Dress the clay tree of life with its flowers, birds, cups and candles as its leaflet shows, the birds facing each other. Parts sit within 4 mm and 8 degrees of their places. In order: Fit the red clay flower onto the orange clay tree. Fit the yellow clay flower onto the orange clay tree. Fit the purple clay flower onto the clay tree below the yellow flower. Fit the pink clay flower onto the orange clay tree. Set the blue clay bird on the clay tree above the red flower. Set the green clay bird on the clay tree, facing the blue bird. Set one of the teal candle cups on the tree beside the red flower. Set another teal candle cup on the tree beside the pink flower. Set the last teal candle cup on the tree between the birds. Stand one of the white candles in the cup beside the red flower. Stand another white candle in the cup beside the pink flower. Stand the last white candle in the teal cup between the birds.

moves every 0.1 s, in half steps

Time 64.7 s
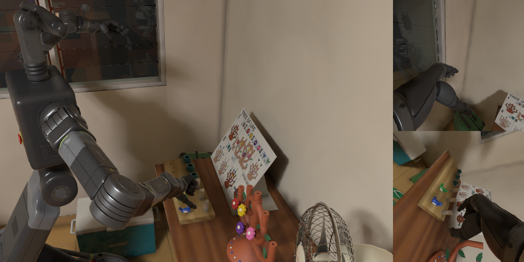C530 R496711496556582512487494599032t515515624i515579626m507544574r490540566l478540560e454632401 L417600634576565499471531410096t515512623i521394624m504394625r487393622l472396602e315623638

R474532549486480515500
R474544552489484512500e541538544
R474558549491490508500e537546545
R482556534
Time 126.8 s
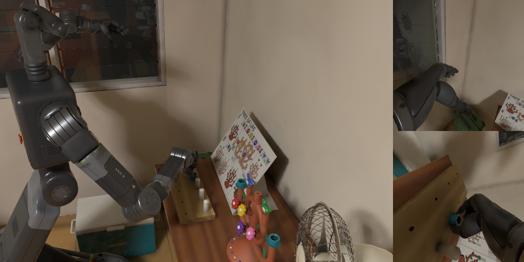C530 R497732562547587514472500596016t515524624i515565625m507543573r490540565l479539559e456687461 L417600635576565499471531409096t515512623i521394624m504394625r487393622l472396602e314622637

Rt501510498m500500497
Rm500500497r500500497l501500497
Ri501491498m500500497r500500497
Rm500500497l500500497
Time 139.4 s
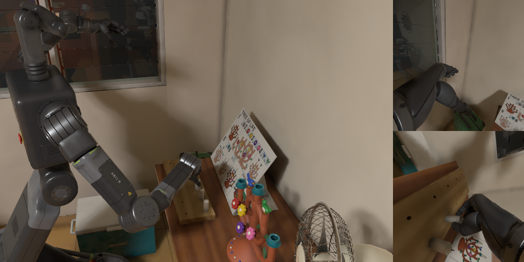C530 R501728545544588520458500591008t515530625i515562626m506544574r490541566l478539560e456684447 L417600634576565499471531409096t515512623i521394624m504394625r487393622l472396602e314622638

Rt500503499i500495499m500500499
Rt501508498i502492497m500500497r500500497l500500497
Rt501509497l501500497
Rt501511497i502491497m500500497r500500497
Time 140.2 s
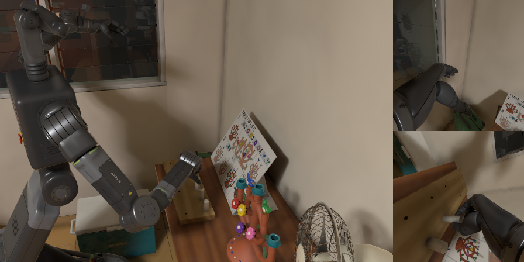C530 R501725545544588520458500591007t515530625i516561626m506544568r490540560l479540555e456683447 L417600634576565499471531409096t515512623i521394624m504394625r487393622l472396602e314622638

R503446497
R509432489501502501500m500500497r500501497l500501498
R520416474500508500500
R532406458500514500500m500500497l500501498
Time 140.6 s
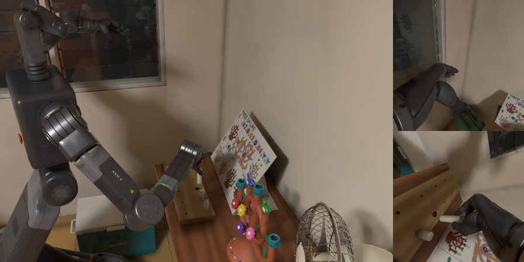C530 R503710542544588518462500592007t515530625i516561626m506544565r491541557l479541552e460679444 L417600635576565499471531409096t515512623i521394624m504394625r487393622l472396602e314622638

R542408444500520500500m500501498r499501499
R548412436501526501500
R554414431500530500500
R555418430500532500500
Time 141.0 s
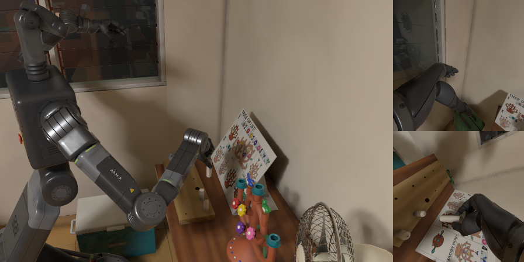C530 R513693529547588510479500598007t515530625i516561626m506545563r490542556l478541551e464672437 L417600634576565499471531409096t515512623i521394624m504394625r487393622l472396602e314622638

R558420427500532500500
R557424426499532501500e512466474
R560424423499532501500
R562426422500530500500
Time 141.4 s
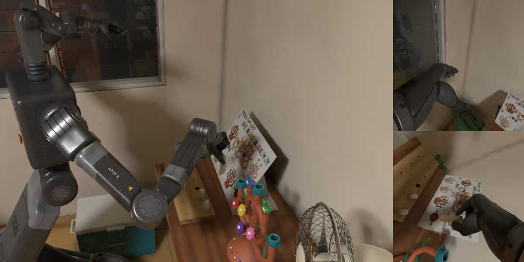C530 R525678514547588500501500600007t515530625i516561626m506545563r490542556l478541551e466665431 L417600634576565499471531409096t515512623i521394624m504394625r487393622l472396602e314622638

R565430419500526500500
R562444422499520499500
R559466424499514499500
R545494442
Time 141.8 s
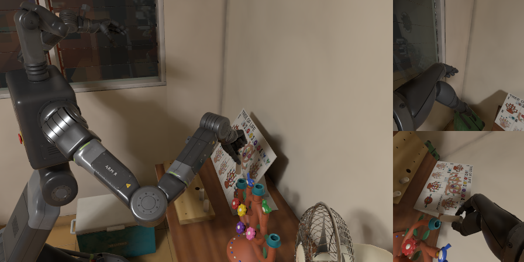C530 R537669499548588494513500599007t515530625i516561626m506545563r490542556l478541551e467658426 L417600634576565499471531409096t515512623i521394624m504394625r487393622l472396602e314622638

R528518465500502500500
R509528486
hold
hold
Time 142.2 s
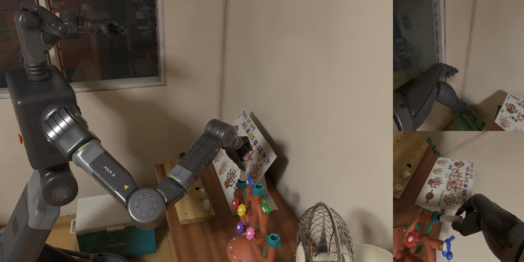C530 R539672496547588494513500599007t515531625i516561626m506545563r490542556l478541551e466658424 L417600634576565499471531409096t515512623i521394624m504394625r487393622l472396602e314622638

hold
hold
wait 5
R499504501501500501500
R499510501503500500500
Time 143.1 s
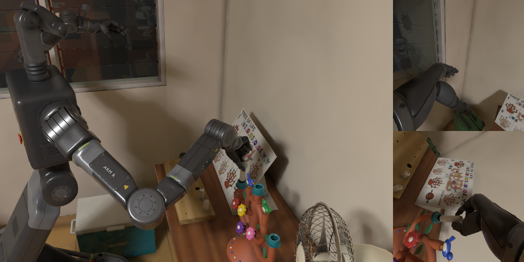C530 R539673496547588494513500599007t515531625i516561626m506545563r490542556l478541551e466658424 L417600634576565499471531409096t515512623i521394624m504394625r487393622l472396602e314622638

R500514500
R500514500
R500510500
hold
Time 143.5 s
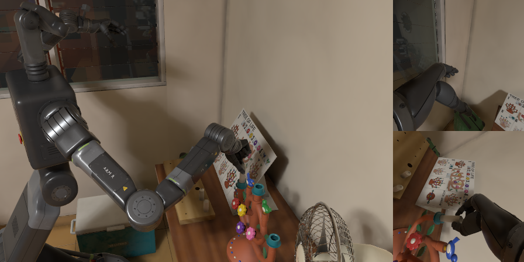C530 R539676496547588495513499599007t515531625i516561626m506545563r490542556l478541551e465659423 L417600634576565499471531409096t515512623i521394624m504394625r487393622l472396602e314622638

hold
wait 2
R500504500t502509498r500501499l500501499
R500510500
R500514500
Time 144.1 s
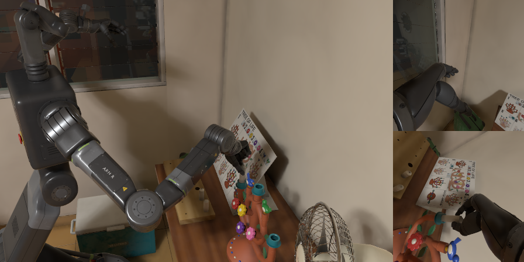C530 R539677496547588495513499599007t516530625i516561626m506545563r490543556l478542551e465659423 L417600634576565499471531409096t515512623i521394624m504394625r487393622l472396602e314622638

R500514500
R500512500
R500510500
hold
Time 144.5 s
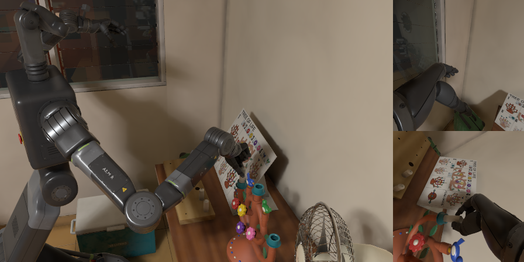C530 R539679496548588495513499599007t516530625i516561626m506545563r490543556l478542550e464660423 L417600634576565499471531409096t515512623i521394624m504394625r487393622l472396602e314622638

hold
hold
R501500499t501507498i500493498
Rt500502499i500498499
R501498499t500499500i500501500
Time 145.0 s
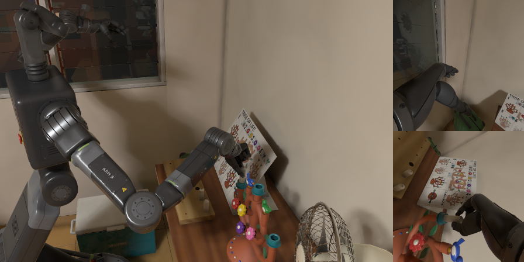C530 R539679496547588495513499599008t516530624i515561626m506545563r490543556l478542550e464660423 L417600634576565499471531409096t515512623i521394624m504394625r487393622l472396602e314622638

Rt500499500i500501500
Rt500498500i500502500
Rt500498500i500502500
Rt500495500i500507500m500500502r500499502l500499501
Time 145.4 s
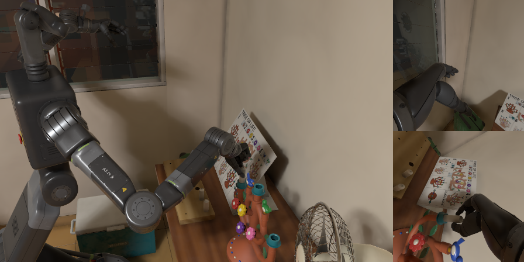C530 R539679496547588495513499599011t515528625i516563626m506545563r490543556l478542550e464660423 L417600634576565499471531409096t515512623i521394624m504394625r487393622l472396602e314622638

R500496500t500498500i500503500m500501504l501497503
R500480500t500494500i500507500m500499506r500500505l500499504
R499462501t500494500i500506500m500499503r500499504l501498504
R497446503t500496500m500498505r500499507l501499506
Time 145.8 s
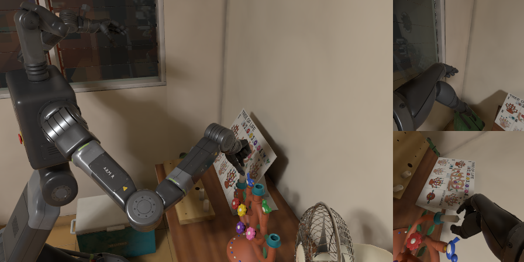C530 R539674496547588495513499599022t515521625i516572626m506544569r490541561l478539555e465659423 L417600634576565499471531409096t515512623i521394624m504394625r487393622l472396602e314622638

R492444509t500498500m500499505l501499504
R470476529501494501500m500500505r500499504
R447518552500488503500l500500501
R434554564499482501500l500500501
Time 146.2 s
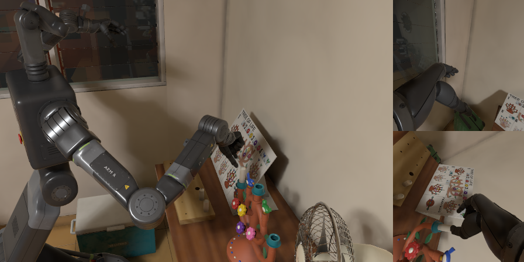C530 R533671501547588497510499600023t515520625i516573626m506544574r490540566l479539559e466658425 L417600634576565499471531409096t515512623i521394624m504394625r487393622l472396602e314622638

R435570563499478499500
R435582560500474500500
R440586556500472500500
R441588554500472500500
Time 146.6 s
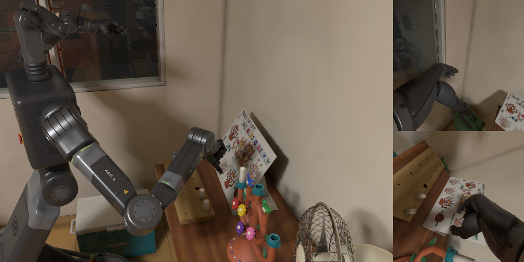C530 R519688515547588505490500600023t515520625i516573626m506544574r490540566l479539559e462666427 L417600634576565499471531409096t515512623i521394624m504394625r487393622l472396602e314622638

R443592553499472501500
R447592549499476501500e476546524
R452594545501478501500
R458594540501484501500
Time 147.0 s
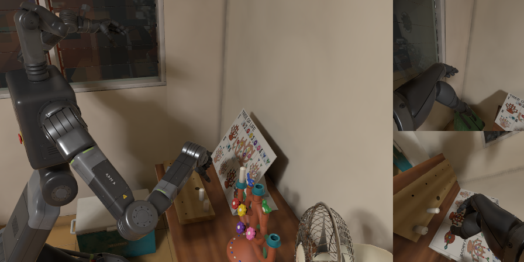C530 R508707525545588512474500597023t515520625i516573626m506544574r490540566l479539559e458674431 L417600634576565499471531409096t515512623i521394624m504394625r487393622l472396602e314622638

R469590528500490500500
R482570516
R494548505
R500526500
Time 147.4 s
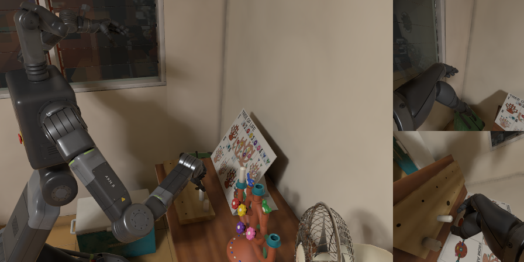C530 R505720528545588513472500596023t515520625i516573626m506544574r490540566l479539559e454680434 L417600634576565499471531409096t515512623i521394624m504394625r487393622l472396602e314622638

hold
hold
hold
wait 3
R500520500t500506500i499493500
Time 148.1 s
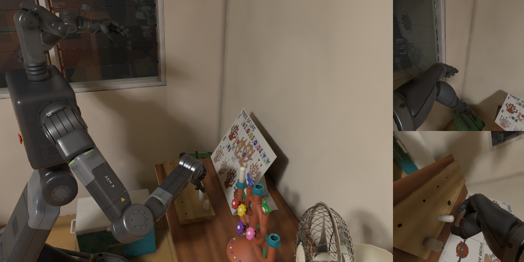C530 R505721528545588513472500596023t515520625i516573626m506544574r490540566l479539559e453680434 L417600634576565499471531409096t515512623i521394624m504394625r487393622l472396602e314622638

R500538500
R499540499i500492499
R500526500t500505500i501492499
R500514500t500504500i501493500
